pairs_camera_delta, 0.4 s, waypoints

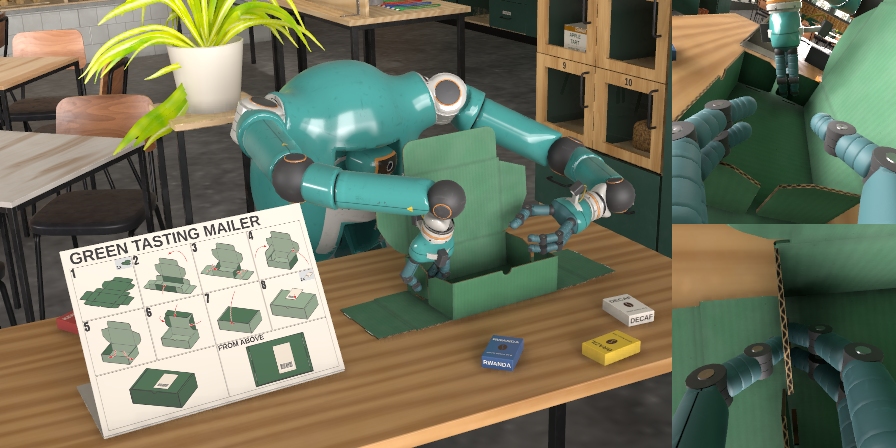R 166 120 1982, -14 70 70, 90 -20 38, 0, tips 0 -5 144, 12 8 145, -12 9 147. L 381 17 2021, -88 33 -33, -47 -58 67, 45, tips 0 30 145, 12 -29 147, -12 -34 147. Base. Camera 1608, -5 -94 -34

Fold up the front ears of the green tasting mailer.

R: position x=-1 y=+6 z=+2 rotation rx=-0.5 ry=-0.1 rz=+0.1 grip=+1 thumb thumb_x=+0 thumb_y=+21 thumb_z=-12 index index_x=+0 index_y=-20 index_z=-9 middle middle_x=+0 middle_y=-20 middle_z=-10 | L: position x=+7 y=-1 z=-25 rotation rx=+4.3 ry=-4.8 rz=-1.0 grip=+1 thumb thumb_x=+0 thumb_y=+0 thumb_z=+0 index index_x=+0 index_y=+0 index_z=-1 middle middle_x=+0 middle_y=+1 middle_z=+0 | base forward=+0 left=+0 turn_left=+0.0
